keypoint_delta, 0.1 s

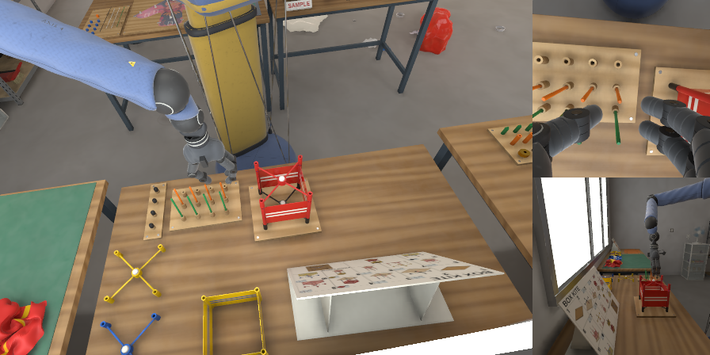R -199 704 533, 7 100 7, 99 -8 13, 42, tips 0 -33 177, 15 31 178, -15 32 178. Base. Camera 869, -5 80 60, 100 7 0

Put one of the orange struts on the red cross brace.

R501508501510500501488502498t500509500i500492500m500491500
